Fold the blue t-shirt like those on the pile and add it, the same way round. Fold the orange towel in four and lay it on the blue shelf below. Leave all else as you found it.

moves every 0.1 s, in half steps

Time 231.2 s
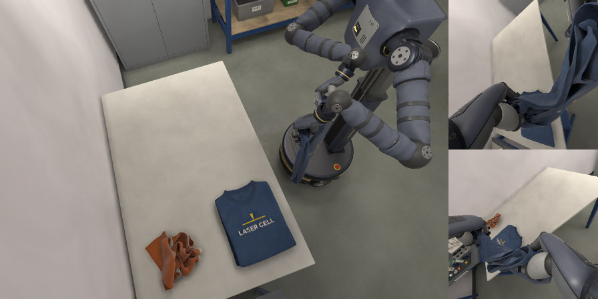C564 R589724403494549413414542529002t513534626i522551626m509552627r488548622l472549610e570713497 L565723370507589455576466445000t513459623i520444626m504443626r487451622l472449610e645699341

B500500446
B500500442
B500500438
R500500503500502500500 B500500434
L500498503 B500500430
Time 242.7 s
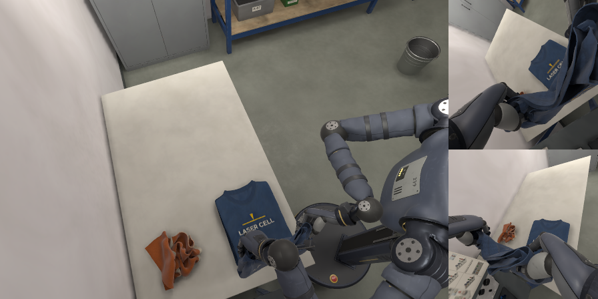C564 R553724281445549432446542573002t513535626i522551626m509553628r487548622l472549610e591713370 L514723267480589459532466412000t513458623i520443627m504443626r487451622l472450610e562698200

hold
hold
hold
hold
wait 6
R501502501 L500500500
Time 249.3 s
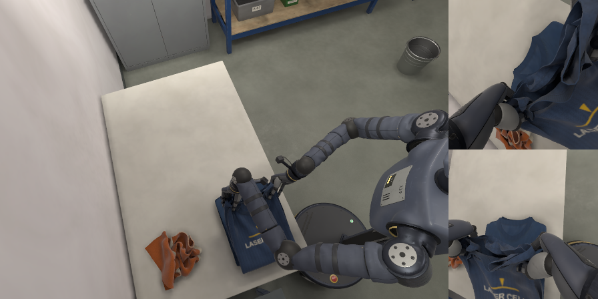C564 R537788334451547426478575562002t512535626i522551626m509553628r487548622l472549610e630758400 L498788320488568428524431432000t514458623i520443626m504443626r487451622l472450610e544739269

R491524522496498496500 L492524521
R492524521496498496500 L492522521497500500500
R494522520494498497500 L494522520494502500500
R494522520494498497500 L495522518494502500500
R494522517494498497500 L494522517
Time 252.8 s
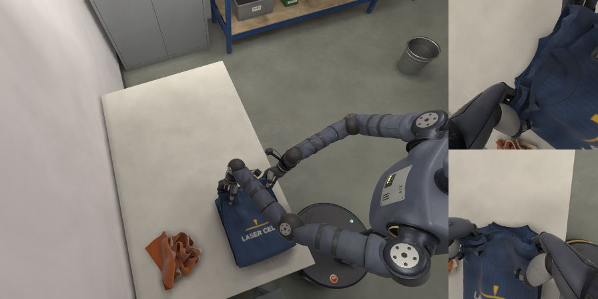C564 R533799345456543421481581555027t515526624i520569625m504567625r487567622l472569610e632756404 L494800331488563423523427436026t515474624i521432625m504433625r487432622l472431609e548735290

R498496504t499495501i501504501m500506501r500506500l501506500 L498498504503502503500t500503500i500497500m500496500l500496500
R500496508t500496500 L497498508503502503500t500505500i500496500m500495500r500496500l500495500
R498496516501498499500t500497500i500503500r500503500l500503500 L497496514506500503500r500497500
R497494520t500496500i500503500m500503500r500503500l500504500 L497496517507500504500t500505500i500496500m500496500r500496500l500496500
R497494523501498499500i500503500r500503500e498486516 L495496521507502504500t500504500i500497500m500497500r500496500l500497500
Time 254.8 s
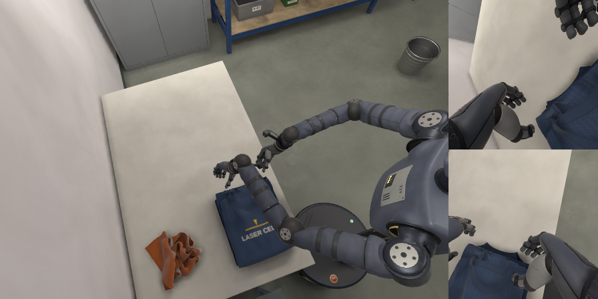C564 R532793371464558427472568568051t515514625i521579625m504580626r487580622l472582609e633746416 L489793354470583452532461413051t514486624i521420625m504420625r487420622l472418609e548737287

R504474516513488502500i500502500m500502500r500502500l500501500 L503472511508498503500i500498500m500499500r500498500l500498500
R504466516513488502500l500501500 L503464511508498503500
R504458513511486503500t500498500i500502500l500502500e495472521 L504462510506498503500t501502500m500498500r500498500
R504454513511486503500l500501500 L504456507506496503500i500499500
R504456510510488502500 L506458506504496502500
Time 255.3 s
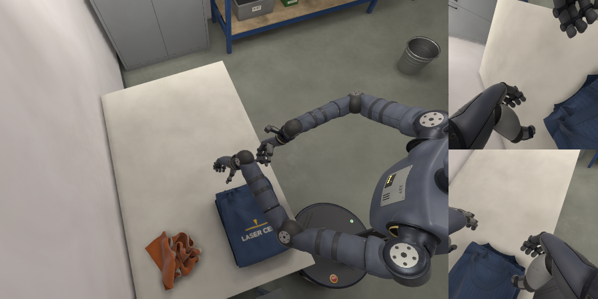C564 R534783375472566430462559571055t514512625i521582625m504581626r487582622l472584609e632740421 L490783356469585457535468412055t515488624i521419625m504418625r487418622l472416609e547737285

R503474506506492500500 L503474503503498500500
hold
hold
hold
hold
hold
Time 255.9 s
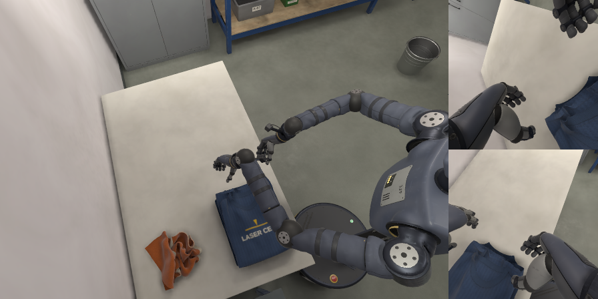C564 R534781375473567430460558571055t514512625i521582625m504581626r487582622l472584609e632738422 L490781357470585458535469412055t515488624i521418625m504418625r487418622l472416609e546736285

R487500493500500497500t501501500i500499500 L498488480504496499500i500499500l500499500
R475500488503498494500t501502500m500499500l500499500 L495478457509490497500t500501500m500499500r500499500
R468500484503498494500t500501500 L494478448511488497500e487508440
R468502481502498493500t500501500r500499500l500499500 L494480448511488497500t500501500i500499500m500498500r500499500l501499500
R472504482502496493500 L496478449510490496500
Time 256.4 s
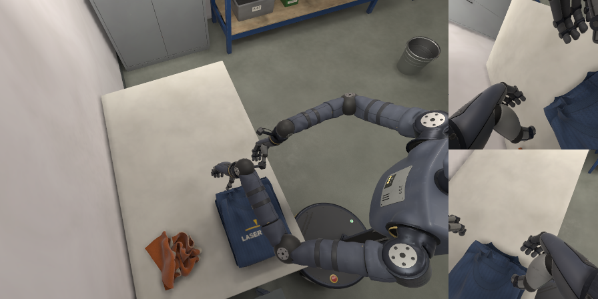C564 R527781371478569431462559571053t515513625i521581625m504581626r487581622l472583609e624737418 L489776346475589463543476413057t515489624i521417625m504417625r487417622l472414609e544738273

R472504485502498493500l500499500 L498478452510490496500t500501500i500499500r500499500l500499500
R475506485502498493500i500499500 L500478453510488496500
R474506484502498493500m500499500r500499500 L501480452510488496500t500501500i500499500
R475508482502498493500t500501500 L501482449510488496500
R476508481502496493500 L503484448510488496500
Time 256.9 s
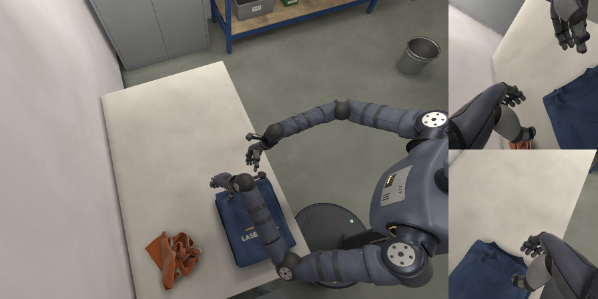C564 R520784367485571431464561571051t515513625i521580625m504580626r487580622l472582609e614736411 L489770332482594470551483416059t515490624i521416625m504416625r487416622l472414609e544740259

R476508484502498493500t500501500i500499500 L505484451511488495500
R479510484502498493500m500499500r500499500l500499500 L508484451511488495500
R481512483502498493500t500501500 L510484449511488495500
R479512481502496493500l500499500 L510486446511488495500
R479516478502496493500t500501500i500499500 L511486442513486493500
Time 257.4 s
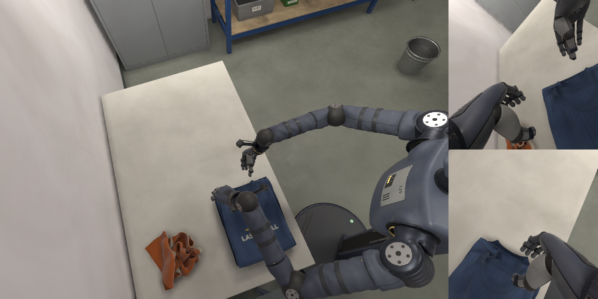C564 R514787362492573432466562570050t515514625i521579625m504579626r487580622l472581609e605734402 L492766318489597479560490421059t515490624i521416625m504416625r487416622l472414609e548742245

R481520477499498493500m500499500r500499500l500499500 L513484441513486493500
R482524476499498493500t500501500i500499500 L514484440513488493500
R482524476500498494500 L514486440513488493500
R482526476500498494500t500501500i500499500e471486458 L516488441511488495500
R484526477500498494500r500499500e468480458 L516488444511488495500
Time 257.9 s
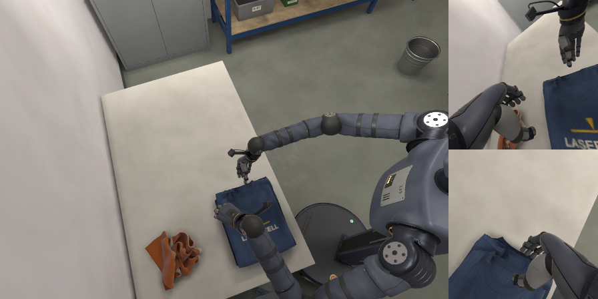C564 R510794355499572431469565569048t515515625i521578625m504578626r487579622l472581609e598732391 L496762302496599491569496427059t515490624i521416625m504416625r487416622l472414609e554742228

R488526478500498494500i500499500e471482458 L514490448511488495500
R491526479500498494500e477484456 L512492452510488496500
R492524483500498494500e481488454 L511494459509490497500
R495522486e484492460 L509496466509492497500
R499518487500500497500e489494471 L509498475507492499500
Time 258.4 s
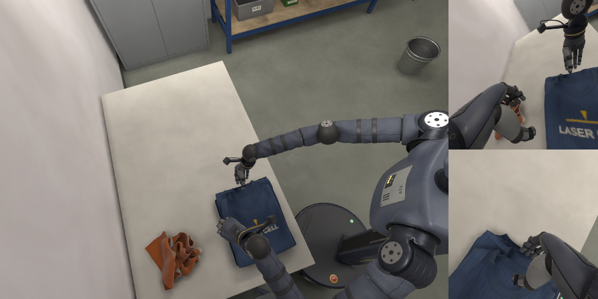C564 R508800350503572431471567568047t515516625i521578625m504578626r487578622l472581609e592728379 L499761291499600500575501434059t515490624i521416625m504416625r487416622l472414609e562740215

R502516490e492498477 L510498479506492500500
R500518492e494500476 L510500482503494500500
R502518493e494504476 L510500485503494500500
R500516492e496504479 L510500488501494501500
R502518493e498502480 L510500488501496504500
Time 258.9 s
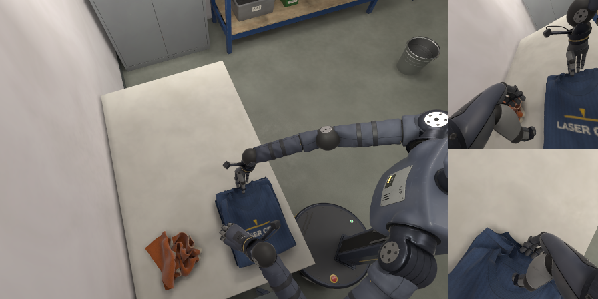C564 R508805348504572431471567568047t515516625i521578625m504577625r487578622l472581609e590728372 L502761287498600503579503439059t515490624i521416625m504416625r487416622l472414609e566739209

R502516493e498502483 L510500490500496503500
R504514490 L510500493500496503500
R505516485r500503500 L507500493
R506516483r500504501 L504502493501498501500
R506516480497500500500m499505501 L504502493501496501500
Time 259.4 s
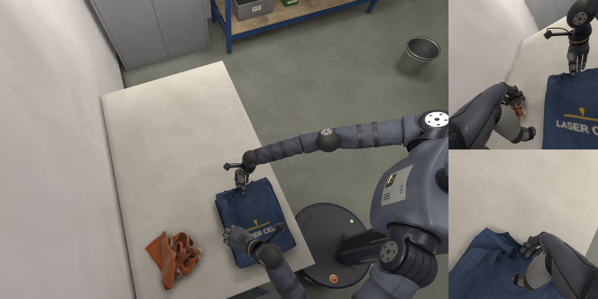C564 R508806347503573432471565570044t515516625i521577625m505574624r488575621l472581609e590728370 L505761285495600504581506442059t515490624i521416625m504416625r487416622l472414609e570738206

R508516479r500506501 L503502492499496501500
R508516476m499506502r500507502 L502502493
R509516475m499507502 L502502493500498500500
R511516473r500507502 L502502493501496501500
R510518476i499501500m499507503r499508502 L500500494
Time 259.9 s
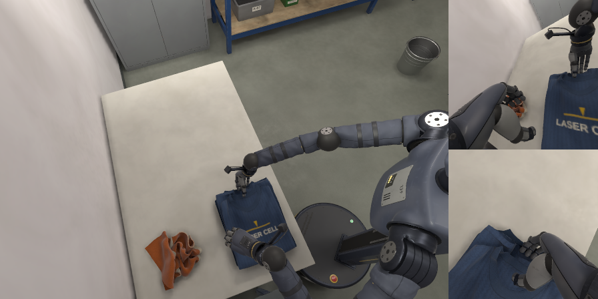C564 R508806344503574433470565570045t515516625i521577625m504576624r488576621l472581609e591729372 L506761283494600503583507444059t515490624i521416625m504416625r487416622l472414609e572738204

R510518479m499507503 L501500499501498499500
R512518478m499507503r499508501 L500502500501498499500
R510520476i501500500m499507502r499508501 L499502499500498500500
R512520475m499508502 L499502499500498500500
L497502497500498500500
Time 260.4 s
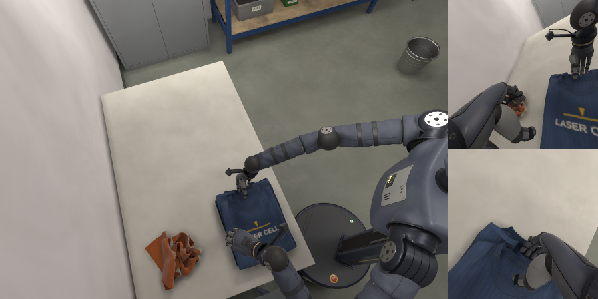C564 R509806342503574433470564570046t515516625i521578625m504577625r488577621l472581609e591730373 L507760283494600504584507446059t515490624i521416625m504416625r487416622l472414609e572738204

R509520483r498508501
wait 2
Rm500508502r498508502
hold
L494502500
hold
Rm500508503 L494504500
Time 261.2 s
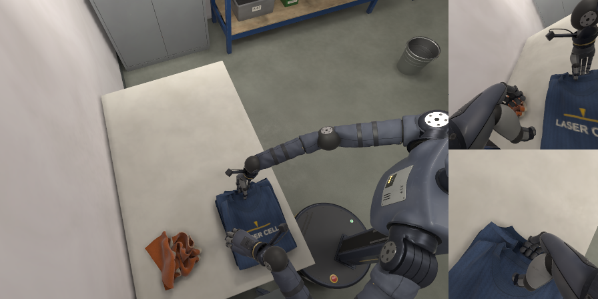C564 R510806341503574433470564570046t515516624i521578625m504577625r488577621l472581609e591730373 L506761283494600504584507446059t515490624i521416625m504416625r487416622l472414609e572738204

hold
hold
Rm500509502
hold
Rr497509501
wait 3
R504522493m500510502
R503522497
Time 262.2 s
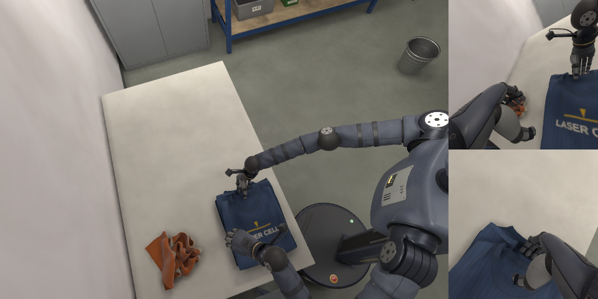C564 R509806341503574433470565570046t515516624i521578625m503576625r487577622l472581609e591730373 L506761283494600504584507446059t515490624i521416625m504416625r487416622l472414609e572738204

R503520503m501510502r497510501
R501520507m501511502
R500520511
R500518514r498511501
R498518518m501513502r498512501
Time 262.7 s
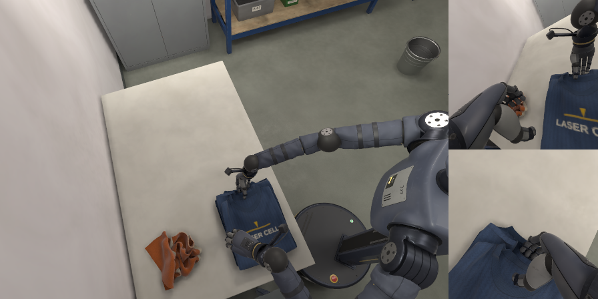C564 R509806342503573432471566569045t515516624i521578625m504575625r487575621l472581609e591729371 L506761282494600504584508446059t515490624i521416625m504416625r487416622l472414609e573738204

R497518520m501513502r498513501
R498516521m501514502r499514501
R498514521
R497512520m500514501r499515501
R500508517r500515501
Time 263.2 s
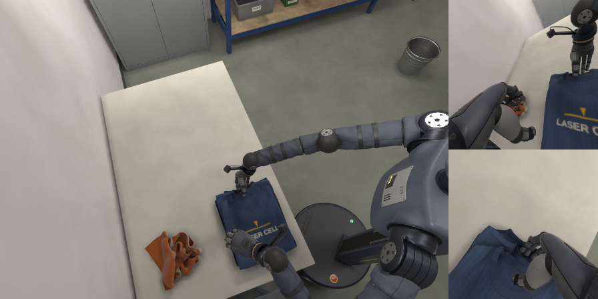C564 R508806344503572431471567569046t515516624i521577625m505577626r487577622l472581609e590728370 L506761282494600504584508446059t515490624i521416625m504416625r487416622l472414609e572738204

R500504514r500515501
R500500514m499512501
R500494514m499510501
R501490513m499507500 L499500501
R504484510m499503500r500506500
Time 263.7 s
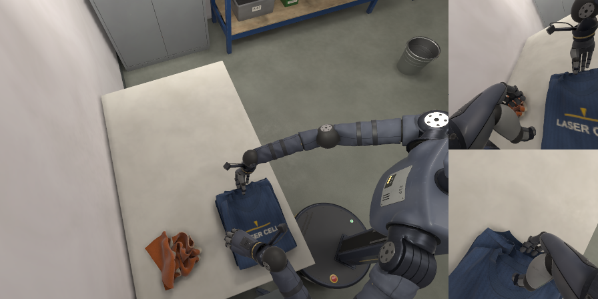C564 R508803346503572431471567569052t515516624i521577625m504588626r487588623l472581609e591728375 L506761283494600504584507446059t515490624i521416625m504416625r487416622l472414609e572738204

R508478509m499499500r500501500
R510470507m500492499r501493499e507492543
R511470506m501491499r501490499e505484543
R508482503m501493499r500491499e502488526
Re500496508
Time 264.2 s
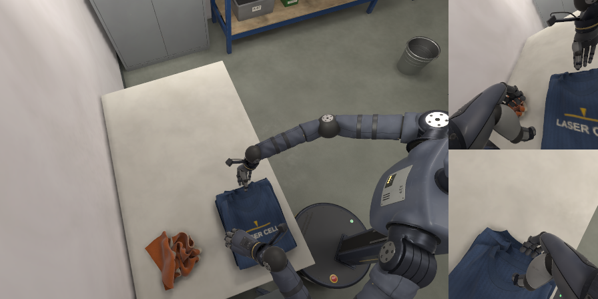C564 R510797348503572431471567569047t515516624i521577625m504579625r487579621l472581609e593726385 L506761283494600504584507446059t515490624i521416625m504416625r487416622l472414609e572738204

Rm500498500r500498500
hold
R501500501500498500500
R504496502501494501500 L498502504500496500500
R507494502506488503500 L496504510500492500500i500501500
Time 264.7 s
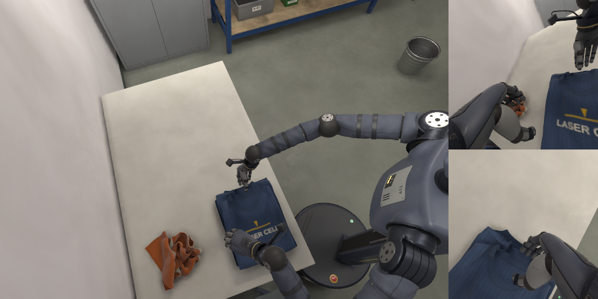C564 R511797348505573432468566568046t515516625i521577625m504577625r488578622l472581609e593726386 L505761283494600504585507448059t515490624i521416625m504416625r487416622l472414609e572739204

R508492503508484503500 L493506513500492500500
R511492503510480504500t500501500i500499500l500499500 L490508512499490499500t500498500r500501500l500501500
R513490502510478504500 L491510514500488497500t500499500m500501500
R514490503510478504500 L491510517501488499500i500501500m501500500l500501500
R516490502511476503500 L490512518500488500500t500499500m500501500
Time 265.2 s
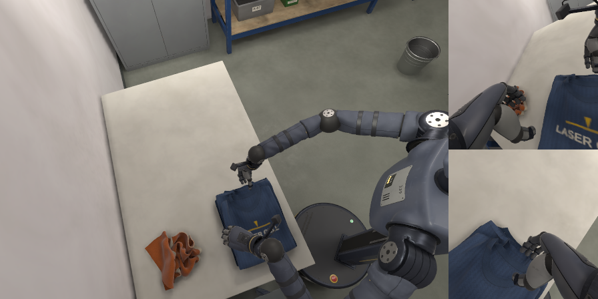C564 R514794349514580441452558566045t515517625i521577625m504577625r488578622l472580609e594725390 L503764287495600503590506457057t515489624i521417625m504416625r487417622l472415609e569743210

R516492502513474505500r500499500 L488512520499486499500r500501500l500501500
R516492502513472505500 L488514522499486499500t500495500i500503500m500501500
R517492500514472506500 L487516524499486499500t500498500i500502500m500502500r500502500l500501500
R520492500514470506500 L487518527500484500500t500495500i500503500
R520492500513470507500 L488518525500484500500t500501500i500501500m500502500l500501500
